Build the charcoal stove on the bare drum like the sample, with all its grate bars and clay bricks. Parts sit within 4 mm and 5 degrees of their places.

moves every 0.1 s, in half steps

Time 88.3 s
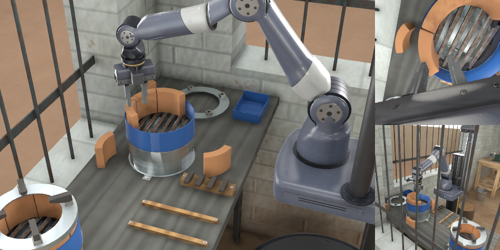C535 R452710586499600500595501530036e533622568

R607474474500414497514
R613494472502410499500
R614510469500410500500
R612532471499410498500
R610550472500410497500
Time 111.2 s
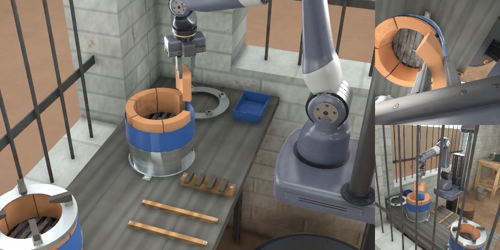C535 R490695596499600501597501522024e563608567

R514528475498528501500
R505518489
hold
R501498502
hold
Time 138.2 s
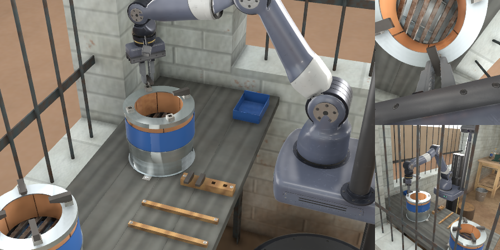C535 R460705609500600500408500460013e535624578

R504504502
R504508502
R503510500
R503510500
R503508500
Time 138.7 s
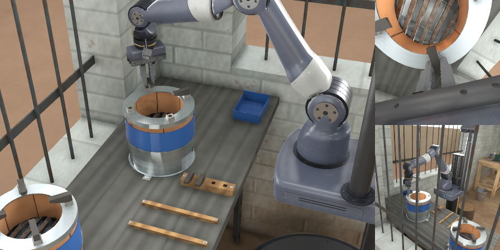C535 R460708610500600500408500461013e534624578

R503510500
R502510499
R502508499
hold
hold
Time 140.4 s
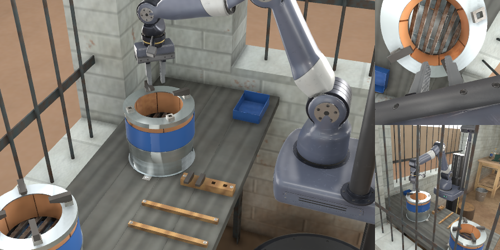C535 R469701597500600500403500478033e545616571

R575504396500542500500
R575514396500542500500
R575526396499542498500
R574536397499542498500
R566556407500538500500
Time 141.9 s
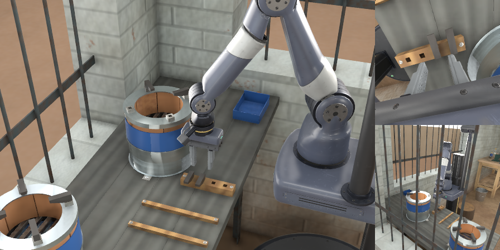C535 R499746553500600500407499538040e543615555

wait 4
R500500503
hold
hold
hold
R500516493499500498484
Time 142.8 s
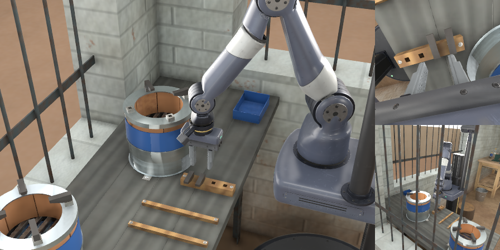C535 R499746553500600500407500538040e543615555

R498534484499498498500
R499544486
R500542493
R500534497
R500526500
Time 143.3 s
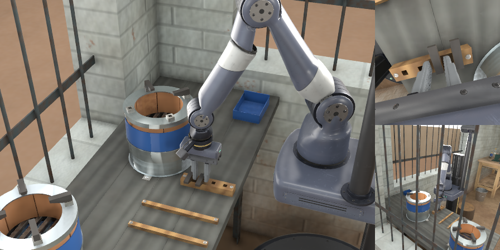C535 R498757551501600500407501537024e534621553

R501514502
R501504502
hold
R503498500500500500476
hold
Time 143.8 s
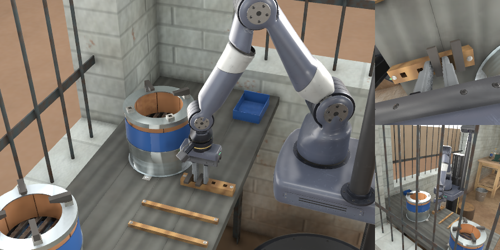C535 R498758551500600500407500537014e532622553

hold
hold
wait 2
R501482502
R501460502500502500500
R498434504498508501500
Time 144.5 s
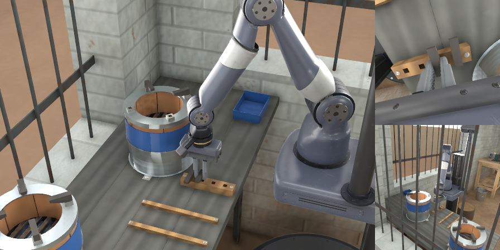C535 R498752551500600500408500538013e535620553

R493414507500520500500
R486396515500544500500
R478384521500566500500
R476390525500578500500
R473400527500584500500
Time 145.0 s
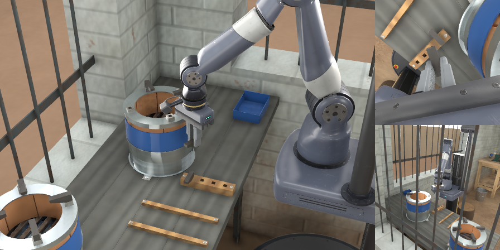C535 R493723556500600499441500581013e555609556

R473414527500584500500
R473424527500584500500
R473436527500586500500
R473448527500586500500
R473462527500586500500
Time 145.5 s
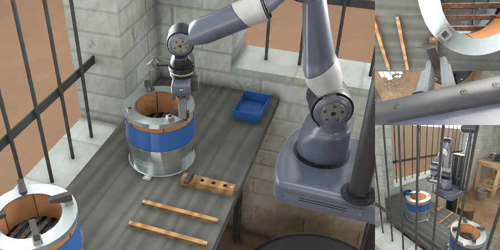C535 R486705563499600500518501598013e561608558

R473472527500586500500
R473484527500584500500
R473492527500584500500
R476498525501578502500
R479504522501570502500
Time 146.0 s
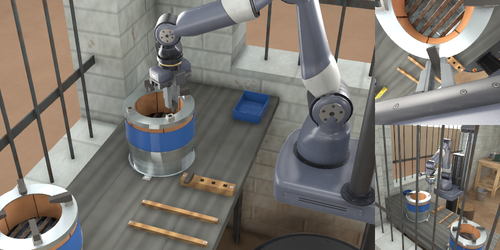C535 R478702570499600500582500558013e555609560

R485510516500552500500
R490514510500532500500
R498510504501514502500
hold
R503500500498500501500
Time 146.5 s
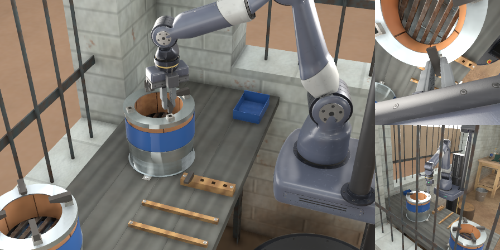C535 R476705572499600500592501539013e552611561

hold
hold
hold
R502500499502500499500
R502504499500500497500
R502508499
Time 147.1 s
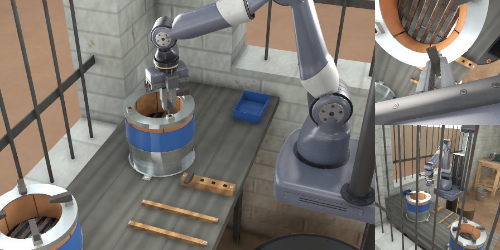C535 R476706571500600500592500539013e552611561

R503510500
R503510500
R503510500
R503510500
R503508500
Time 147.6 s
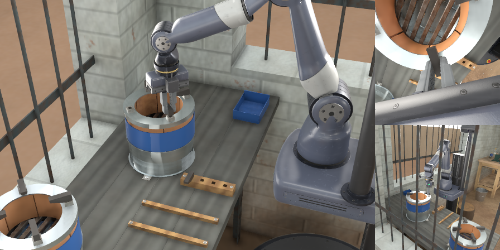C535 R476709571500600500592500539013e550612561

R501508502
hold
hold
R503498500
hold
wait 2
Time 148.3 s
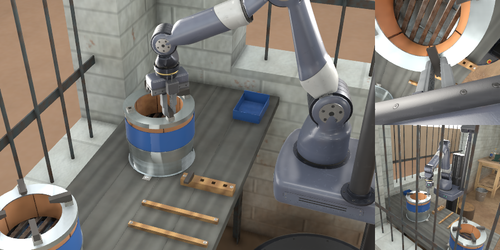C535 R476710571500600500592500539013e550612562

R503500500500500500510
R501500502500500500508
hold
hold
R502498499
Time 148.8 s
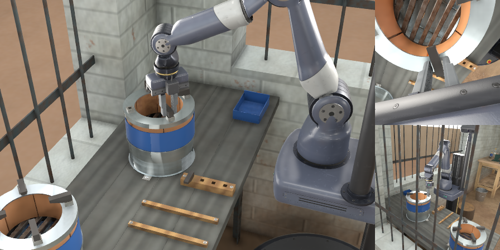C535 R476710572500600500592500539021e550612562

hold
hold
hold
R501478502
R503458498500504500500
R511460485500518500500
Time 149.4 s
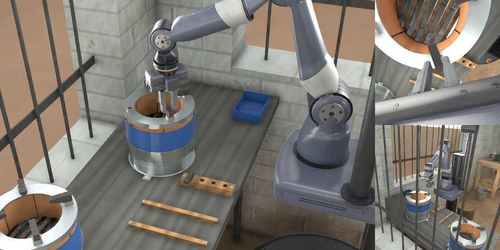C535 R476706571500600500592500538021e552611561

R521476465500536500519
R532504445500556500500
R538534433500570500500
R538566433500570500500
R533588444501560502500
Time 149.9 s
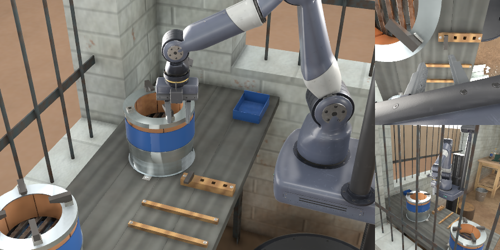C535 R484711556500600500599500487040e556609556

R525604460500544500500
R518612474498530501500
R511608487498516501500
R506592495500506500500
R504566499500502500500
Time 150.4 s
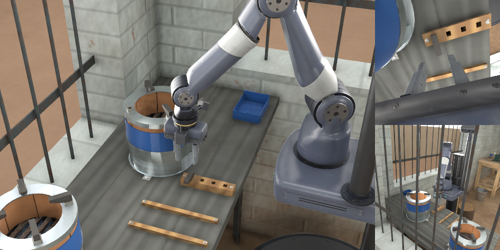C535 R488740550500600500593500463040e541616553

R503540500
R501518502
R501504502
hold
hold
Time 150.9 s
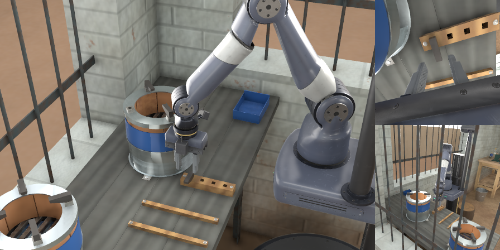C535 R488745549500600500593500463040e537619553

R504516509500500500484
R507536517
R506544515498500501500
R504542509
R504536505
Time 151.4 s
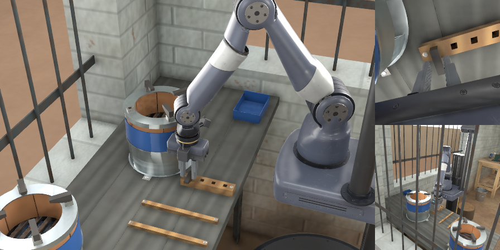C535 R489755552500600500593500463024e531623554

R501528502
R501514502
R503504500
hold
R501498502500500500476
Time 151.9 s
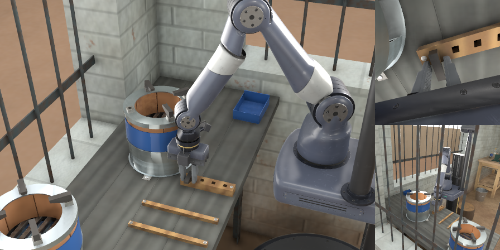C535 R489758552500600500593500463023e529625554

R501498502
hold
hold
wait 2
R500482500
R502464499
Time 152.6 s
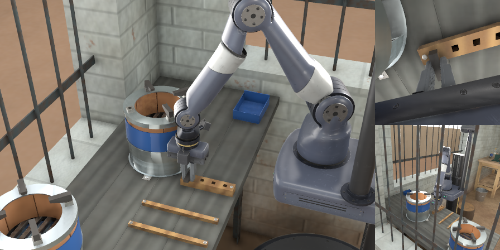C535 R489756552500600500593500463013e529624554

R505452489501498502500
R506440478500494500500
R495418466500482500500
R478400459500466500500
R451400459500448500500
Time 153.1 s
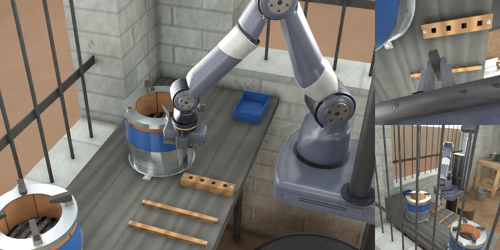C535 R486735544499600500598501481013e543615551

R425412468499434498500
R408426475499424498500
R402438484500418500500
R411446500501418502500
R420450516500416500500
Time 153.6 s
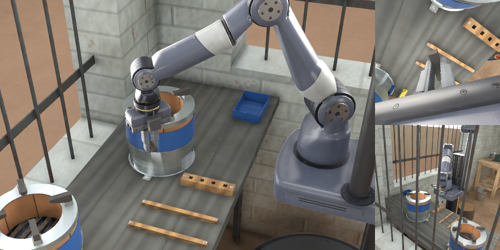C535 R462716540500600501585500553013e537619549

R434454535500416500500
R449458552498418501500
R466462569498418501500
R478468585501416502500
R491474600501416502500
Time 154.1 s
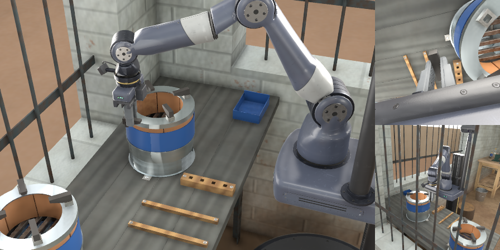C535 R451706558499600500523500597013e532623556

R498478610500418500500
R501482608500422500500
R502490595501430502500
R504500566503452500500
R504508539502472499500
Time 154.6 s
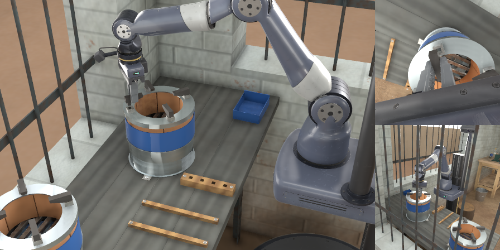C535 R451704582499600500464500593013e531624566

R502506516500486500500
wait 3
R503498500
hold
R504498499
hold
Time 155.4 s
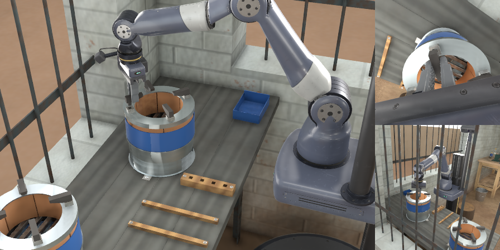C535 R451705583499600500460500592013e531624567

hold
hold
R503500500
R503504500
R503508500
R503508500
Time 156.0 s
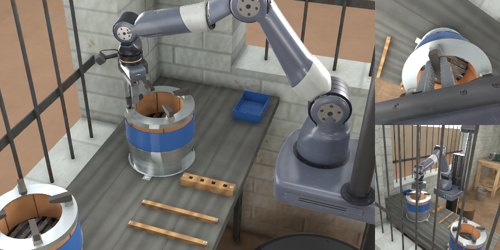C535 R451706583499600500461500592013e531624567

R503508500
R503510500
R503510500
R503510500499500498500
R503510500
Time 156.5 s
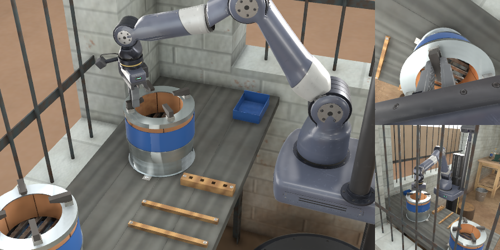C535 R451710583500600500461500592013e530625568

R503506500
R503500500
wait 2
R503498500500500500510
R503498500500500500508
hold
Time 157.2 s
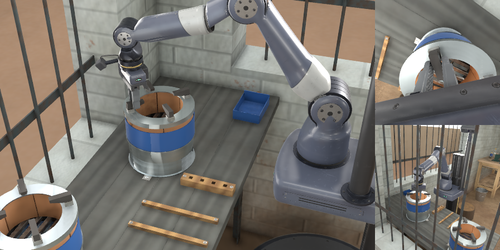C535 R451710583500600500461500592021e529625568

hold
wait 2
R501474502
R506452505500498500500
R533446525500492500500
R564458550500488500529
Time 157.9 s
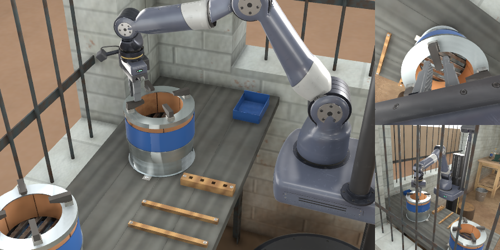C535 R454703585500600500458500591021e533622568

R588478570500484500500
R599498579500480500500
R604508583500478500500
R604512583502478499500
R601522582502480499500
